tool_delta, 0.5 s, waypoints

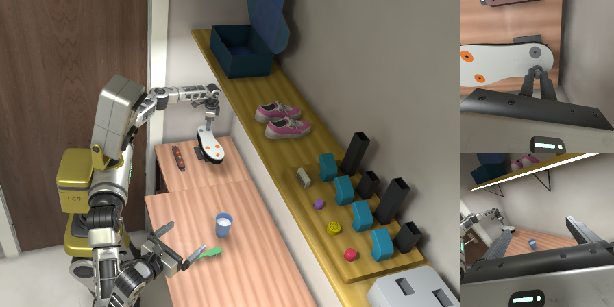R 12 1014 760, 62 7 78, 79 -2 -62, 110. L 78 1381 1747, 0 100 0, 0 0 100, 14. Base. Camera 2315, 9 66 74, 99 -14 0

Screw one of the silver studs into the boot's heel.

R500500500 L500500514500500500486
